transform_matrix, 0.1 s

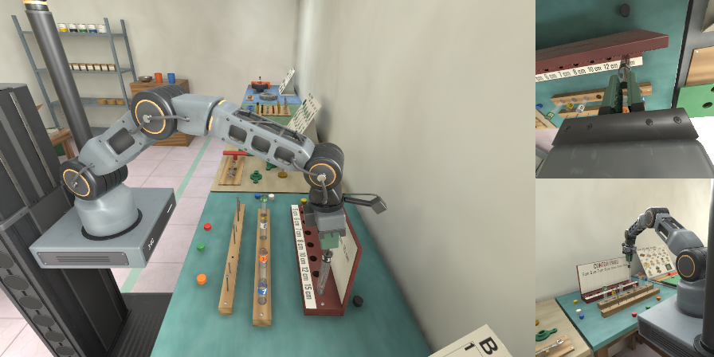R 650 -178 991, 18 -1 -98, -1 -100 0, 11. Base. Camera 496 -596 1388, 3 87 -50, 100 -2 2
matrix: 0.983 -0.014 0.182 0.650 -0.013 -1.000 -0.007 -0.178 0.182 0.005 -0.983 0.991; gripper: 0.011
base: 0.000 0.000 0.000

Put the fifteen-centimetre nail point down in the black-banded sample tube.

matrix: 0.983 -0.014 0.182 0.650 -0.013 -1.000 -0.007 -0.178 0.182 0.004 -0.983 0.968; gripper: 0.008
